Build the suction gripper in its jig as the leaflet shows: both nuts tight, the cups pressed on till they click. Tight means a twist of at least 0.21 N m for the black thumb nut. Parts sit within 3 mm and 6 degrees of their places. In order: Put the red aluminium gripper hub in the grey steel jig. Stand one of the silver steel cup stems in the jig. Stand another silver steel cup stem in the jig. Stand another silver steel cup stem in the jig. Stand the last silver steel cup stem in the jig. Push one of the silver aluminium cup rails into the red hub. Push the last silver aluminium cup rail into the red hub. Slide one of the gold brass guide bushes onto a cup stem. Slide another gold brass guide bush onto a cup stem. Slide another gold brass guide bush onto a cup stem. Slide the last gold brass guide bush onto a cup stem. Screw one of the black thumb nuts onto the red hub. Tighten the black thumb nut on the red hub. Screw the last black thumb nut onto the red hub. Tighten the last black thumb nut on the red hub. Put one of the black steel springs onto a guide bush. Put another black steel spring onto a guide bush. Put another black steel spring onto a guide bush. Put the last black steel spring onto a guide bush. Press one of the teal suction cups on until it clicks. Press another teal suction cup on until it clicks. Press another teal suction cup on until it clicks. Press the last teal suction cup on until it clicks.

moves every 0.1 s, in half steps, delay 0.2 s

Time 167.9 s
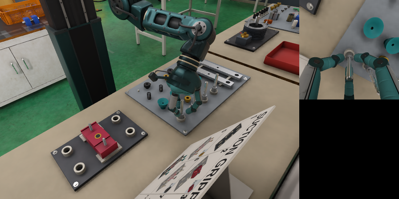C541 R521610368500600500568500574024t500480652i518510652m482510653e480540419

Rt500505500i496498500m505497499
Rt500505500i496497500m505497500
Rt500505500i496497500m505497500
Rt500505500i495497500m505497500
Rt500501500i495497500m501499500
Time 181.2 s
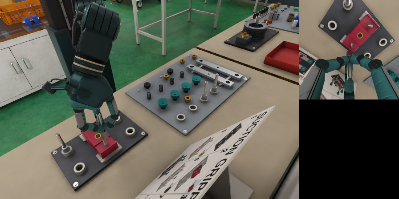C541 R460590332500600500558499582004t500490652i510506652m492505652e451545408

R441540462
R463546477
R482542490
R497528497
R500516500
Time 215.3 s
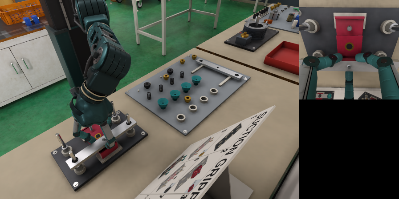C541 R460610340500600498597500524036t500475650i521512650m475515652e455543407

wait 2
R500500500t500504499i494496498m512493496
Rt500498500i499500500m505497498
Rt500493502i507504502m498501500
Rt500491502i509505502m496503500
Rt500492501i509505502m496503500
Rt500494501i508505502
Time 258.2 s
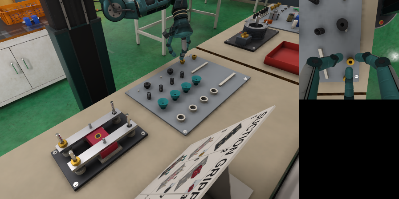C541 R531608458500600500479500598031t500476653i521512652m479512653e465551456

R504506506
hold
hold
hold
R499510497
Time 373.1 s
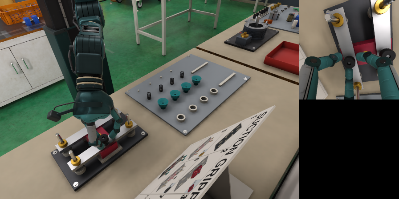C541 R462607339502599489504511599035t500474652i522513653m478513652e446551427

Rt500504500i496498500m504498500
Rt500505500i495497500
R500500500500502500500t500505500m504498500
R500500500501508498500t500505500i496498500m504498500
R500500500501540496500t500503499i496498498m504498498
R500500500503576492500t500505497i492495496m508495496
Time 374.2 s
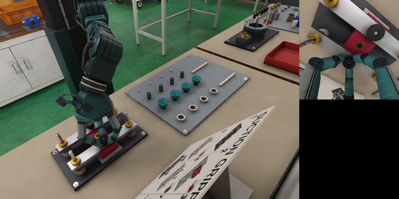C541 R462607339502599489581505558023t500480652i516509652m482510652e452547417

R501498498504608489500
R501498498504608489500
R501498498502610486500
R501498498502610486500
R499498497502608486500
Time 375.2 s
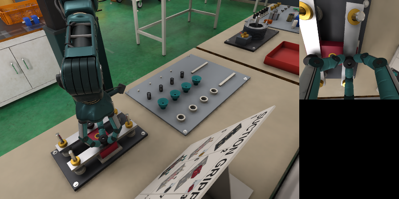C541 R462607339500599490511490401023t500481651i517510652m482510652e452526389

R498498499499610485500
R498498499499610485500
R498498499499610485500
R498498499499612485500
R500498500499610485500
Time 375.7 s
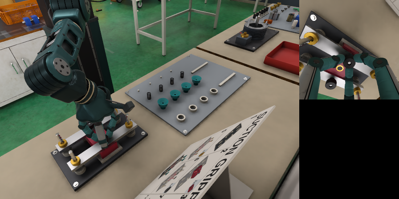C541 R462607339500600490420494440023t500480651i517510652m483510651e443537399

R500498500498610487500
R500498500498610487500
R500498500498610487500
R500498500498610487500
R500498500497606489500
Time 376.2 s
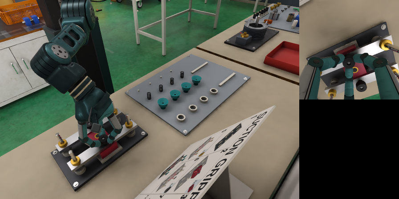C541 R461607339501600491408504539023t500480652i516509652m483510651e442548417

R500498500497600489500
R500496500497578491500t500508497i492495496m508495496
R503496499497538495500
R501496498496510499500
Rt500506497i493496497m507495497
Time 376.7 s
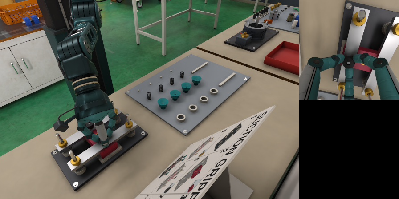C541 R461607339502600491461510591023t500480652i516509651m483510651e444551426

Rt500505498i495497498m506496498
Rm506496498
Rm506496497
R501496498500500500500i494496497m506495497
R501494498
hold
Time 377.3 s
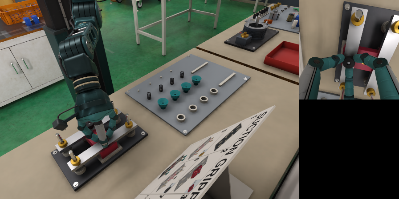C541 R461607339502599490461510591023t500480652i517510652m483510652e444551426

Rt500506497i493495496m508494496
Rt500507497i492494496m509493496
Ri491494496m509493496
Ri491494496m509493496
Rt500506497i493495496m508494496
R500496500t500503499i497498498m503497498
Rt500499500i501500500m499500500
Ri501501500
R500500500500496500500t500498500i501501500m499501500
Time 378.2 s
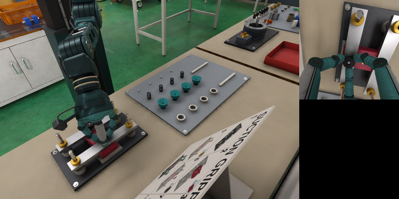C541 R462607338502599489461511591025t500480652i517510652m481511652e444551426

R499502502501466504500t500497500i502501500m499501500
R499502502499428508500t500497500i502501499m498501499
R499502502499408510500i503502500
R500500500499400510500t500498500m498501500
R498500499499396510500
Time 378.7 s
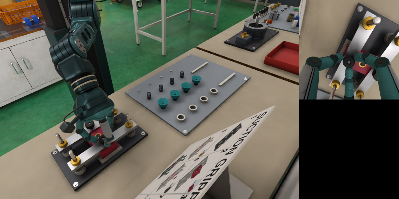C541 R462607339501599489424508565031t500476652i520512652m479512652e442550422

R498500499499396510500i501501500
R500500500499396510500
R501500498499396510500
R501500498498396512500
R500500500500398513500
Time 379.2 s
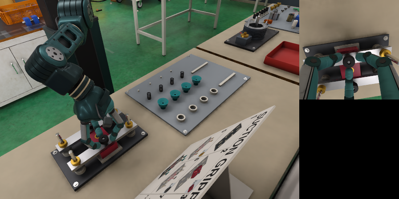C541 R462607338502599489404499471034t500474652i522513652m478513652e441542405

R500500500500396513500
R500498500499396510500
R502498501499396510500
R502498501498398512500
R502498501499424510500
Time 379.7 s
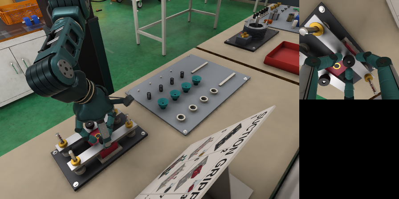C541 R461607338503599489472490404034t500474652i522513652m478513652e447529391

R502498501501466504500
hold
hold
hold
hold
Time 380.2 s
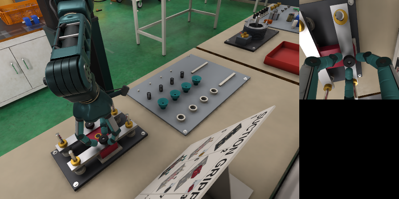C541 R462606338502599489507489401034t500474652i522513652m478513652e451527389

R500502500
R500504500
hold
hold
hold
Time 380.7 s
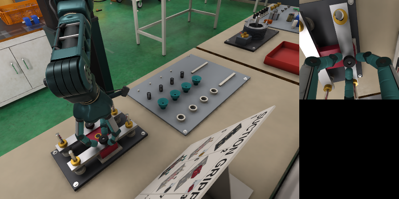C541 R462607338502599489506489401034t500474652i522513652m478513652e451526389

Rt500504500i496498500m504498500
hold
Rt500504500m504498500
R502500501500508500500t500504500i496498500m504498500
R500500500501544496500t500501500i498499499m502499499
R500500500501580492500t500503498i495497497m505497497
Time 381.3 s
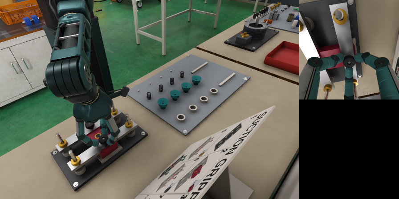C541 R462607338502599489504489401026t500479652i519511652m482510652e451526389

R500500500501596490500t500504498i494497497m506496497
R500500500502600488500t500505498i493496497m506496497
R500500500502600488500t500506498i493496497m507496497
R500500500500600487500t500507497i492495496m508495496
R500498500499600489500
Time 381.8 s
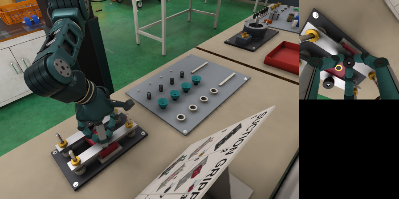C541 R462607338501599490426494433023t500479652i517510652m484509651e444535397

R500498500501592490500t500507497i492495496
R500498500501556492500i492495496
R500498500499520496500
hold
hold
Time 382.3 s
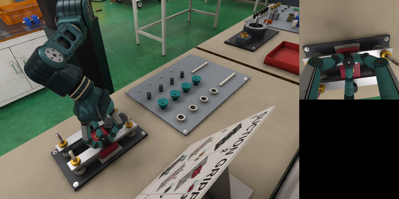C541 R462607338502599490400501491023t500479652i517510651m484509651e441544408

Rt500510495i489493494m510493494
Rt500518491i480487488m520487488
R500500500500502500500t500525486i472483480m527483481
R502498501500516500500i473483480m527483481
R502498501500532500500i473484481m527483481
R502498501500538500500i474484481m527483481
R502498501498538499500t500524486i474484481m527483481
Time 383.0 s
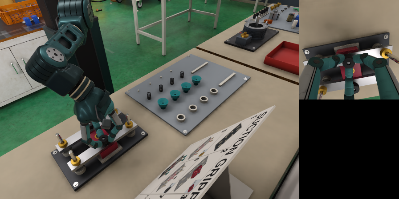C541 R461607338501599490400501502021t500480651i515509651m484509651e441545411

R502498501498538499500i474484481m527483481
R502498501500538500500i474484481m527483481
R502498501500538500500i474484481m527483481
R502498501497540501500i474484481m527482481
R502498501497540501500i474484481m527482481
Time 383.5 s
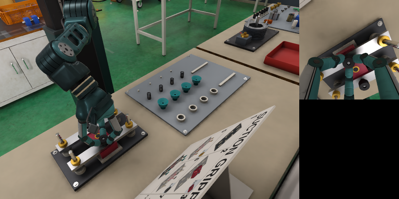C541 R462607338497599490407501537021t500480651i515509651m484509651e442548416

R502498501498540499500i474484481m527482481
R503498499500540500500i474483481m527482481
R503498499500540500500i474483481m527482481
R503498499498540499500i475484481m527482480
R503498499498540499500i475484481m527481480
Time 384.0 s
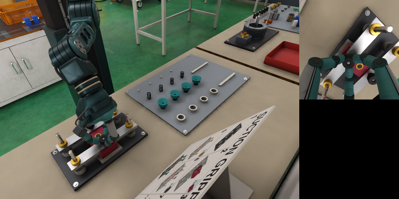C541 R461607338493599492426500567021t500481651i515509651m484509651e444549420

R504498499497534501500i475484481m527481480
R503498499499526502500i475484481m527481480
R503498499500520500500i474483481m527481480
R500498500500514500500i473483480m527481480
Rt500521488i472482480m528481480
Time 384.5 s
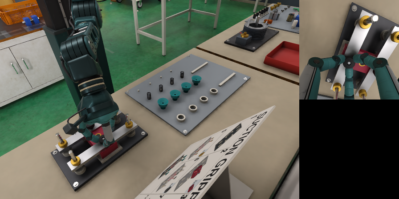C541 R462607338492599494446501584021t500483650i517510651m484510651e445550422

Ri472482479m528481479
Ri472482479m528481479
Ri472482479m528481479
Rt500516492i478486486m522485486
R499498502498504499500t500505497i492495496m508494496
Rt500499500i501500500m500500501
Rt500499500m499500500
Rt500499500i501501500m499501500
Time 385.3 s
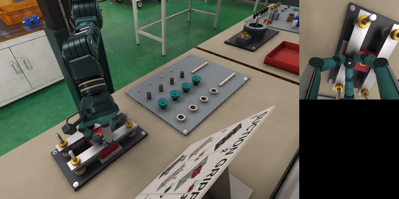C541 R462607338492599494448501585022t500482650i517510652m483510651e446550422

Rt500499499i501501499m499501499
Rt500497499i502501499m497502499
Ri502501500m498501500
Rt500498500i502501500m498501500
Rt500497502i502501501m498501501
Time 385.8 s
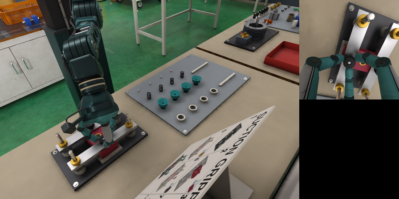C541 R462607338492599493449501586031t500477650i521512651m479512651e446550422

Rt500497502i502501501m498501501
Rt500497502i502501501m498501501
hold
Rm499501500
Rt500499500
R500498500
R500490500
R500478500
R501458503
R505442510502498501500
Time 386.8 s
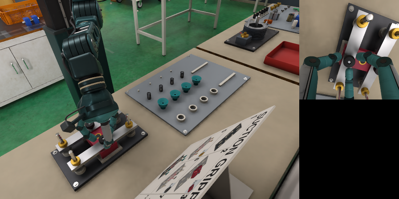C541 R462605338492599493449501586037t500473652i523513652m477513652e446550422

R517438533502492501500
R530442556503486499500
R542466577503482497500
R547492587504480495500
R550510592506478496500
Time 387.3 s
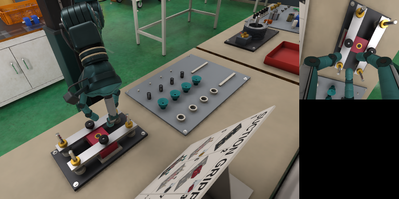C541 R468590350493600494441501581037t500473652i523513652m477513652e446552429

R548520590505478497500
R547526587505480497500
R548530585506480496500
R548532585506478496500
R546534585505480497500
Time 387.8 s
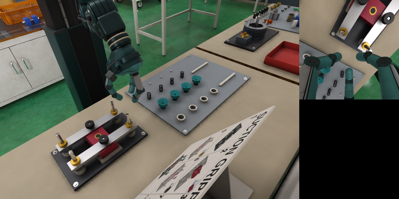C541 R481596374497600496426500567037t500473652i523513652m477513652e443555446

R540534576503482497500
R535534566503484497500
R527534551503488497500
R520532536503492497500
R511524518503496499500
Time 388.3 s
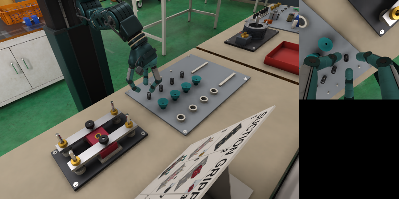C541 R492605394499600499416500554037t500473652i523513652m477513652e437555456

R506518508
hold
hold
R500500500
R500500500500498500500
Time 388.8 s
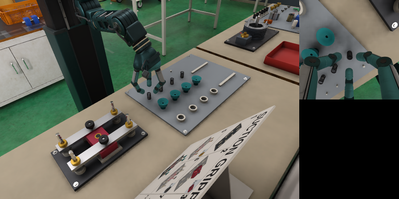C541 R494609397500600500415500553037t500473652i523513652m477513652e436555457

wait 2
Rt500503500i498499500m502499500
Rt500505500i496498500m504498500
Rt500505500
Rt500504500i497498500m504498500
Rt500503499i496498499m504498499
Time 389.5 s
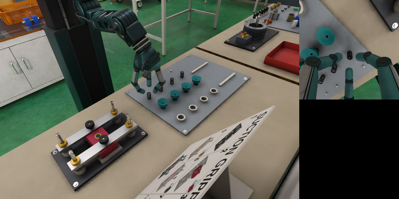C541 R494609397500600500415500552032t500476652i521512652m479512652e436555457

Rt500501500i499499500m501499500
R500502500t500503499i497498499m503498499
R497510501t500500501i500500501m500500501
R497518501
R497524501
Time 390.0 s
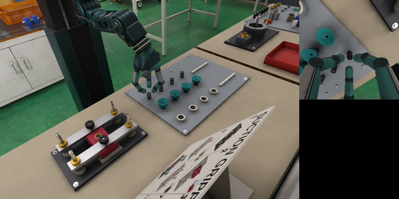C541 R493610397500600500415500552022t500481652i517510652m483510652e436555457

R497526501
R500520500
R500514500
hold
hold
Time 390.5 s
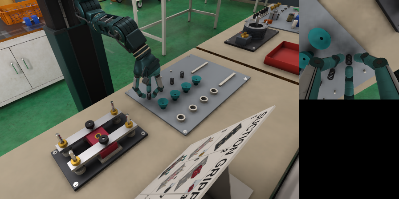C541 R493616397500600500415500552025t500479653i518510653m482510653e436555457

hold
Rt500506500i495497500m505497500
hold
Rt500506499i494497499m505497499
hold
Rt500505498i493496497m506496497
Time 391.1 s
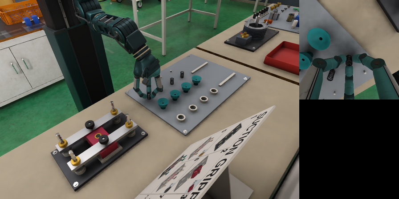C541 R493616397500600500415500552015t500485653i513508653m486508653e436555457

Rt500508496i490494494m510494494
R500494500t500509496i489493494m511493494
R500484500
R497468497
R493448489
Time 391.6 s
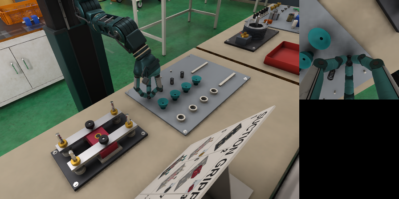C541 R493614397500600500415500552011t500486652i512507652m488507652e436555457

R482438471
R466440444
R453450426
R447460417
R445470412500502500500
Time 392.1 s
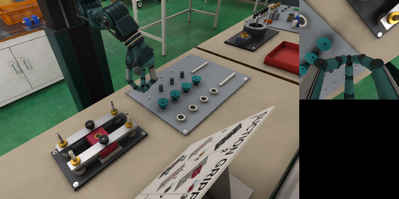C541 R486599386500600500415500552011t500486652i512507652m488507652e440556452

R443478412
R443480412
R443482412
R443484412
R443484412
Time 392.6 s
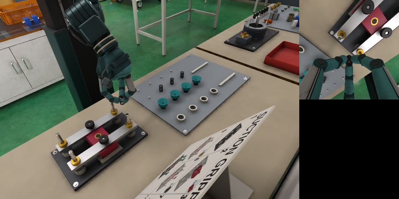C541 R470593362501600500415500553011t500486652i512507652m488507652e443553433

R441484411
R441486409
R444486414
R450488422
R457492433
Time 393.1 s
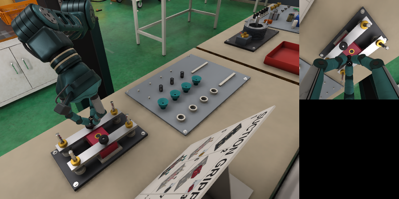C541 R454589337500600500415500553011t500486652i512507652m488507652e440545411

R465494446
R475498462
R485502476
R492502487
hold
